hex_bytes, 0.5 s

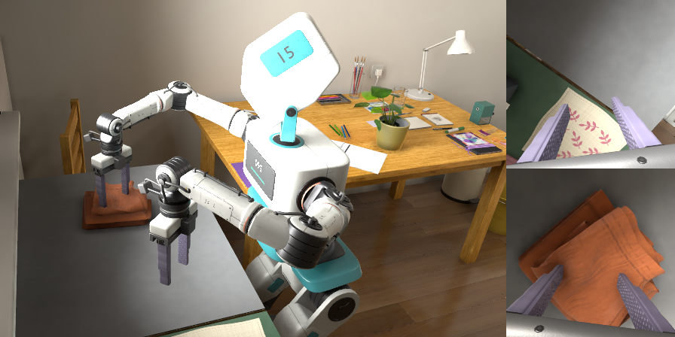R -384 900 1365, 0 100 0, 53 0 85, 88. L -122 781 894, 0 100 0, 40 0 92, 69. Base. Camera 1739, 4 49 87, 100 -8 0

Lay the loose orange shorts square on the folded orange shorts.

7FF7D082F80D8007E44F8800800800800800800759800800800
